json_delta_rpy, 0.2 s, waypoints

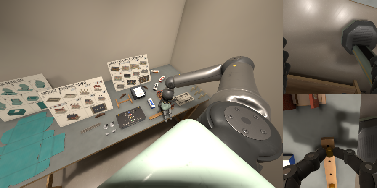R 356 -427 45, -1 -2 -100, -99 17 0, 8, tips 0 -14 144, 23 83 143, 0 11 146, -23 84 143. L 317 483 384, 0 0 -100, 0 -100 0, 126, tips 0 76 145, 23 -74 147, 0 -74 147, -23 -74 147. Base. Head -34 49. Camera 117 -45 740, 54 -37 -75, -57 -82 0

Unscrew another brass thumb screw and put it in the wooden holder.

{"right": {"position": {"x": 1.9, "y": -1.3, "z": -8.2}, "rotation": {"roll": 0.0, "pitch": -0.2, "yaw": 0.3}, "grip": 0.00, "thumb": {"thumb_x": 0.0, "thumb_y": 10.6, "thumb_z": -4.5}, "index": {"index_x": 0.0, "index_y": -0.3, "index_z": 0.2}, "middle": {"middle_x": 0.0, "middle_y": -17.2, "middle_z": -7.7}, "ring": {"ring_x": 0.0, "ring_y": 4.9, "ring_z": -3.7}}, "left": {"position": {"x": 0.0, "y": -0.3, "z": 0.1}, "rotation": {"roll": 0.0, "pitch": -0.1, "yaw": 0.0}}, "base": {"forward": 0.2, "left": 0.2, "turn_left": 0.0}}
